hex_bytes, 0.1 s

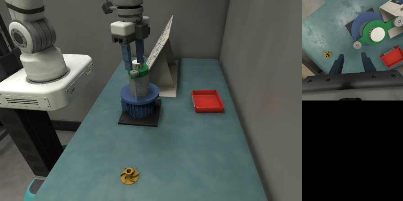R -57 236 537, 0 100 -1, 56 0 83, 45. Base. Camera 491, -2 57 82, 100 3 0

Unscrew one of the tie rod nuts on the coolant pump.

83387E8047FD7FA893B71800800800
